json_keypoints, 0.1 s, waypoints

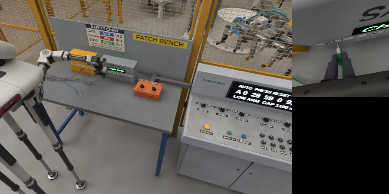R 775 -230 970, 39 1 -92, 2 -100 -1, 12. Base. Camera -383 -934 1994, 69 18 -70, 29 -96 4
{"arm": {"points": [727.3, -232.1, 1080.3, 774.3, -214.2, 970.1, 774.9, -246.6, 969.9]}, "base": [0.0, 0.0, 0.000]}

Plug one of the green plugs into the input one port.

{"arm": {"points": [745.5, -231.6, 1079.1, 794.4, -219.9, 969.7, 794.9, -239.9, 969.6]}, "base": [0.2, 0.0, 0.000]}
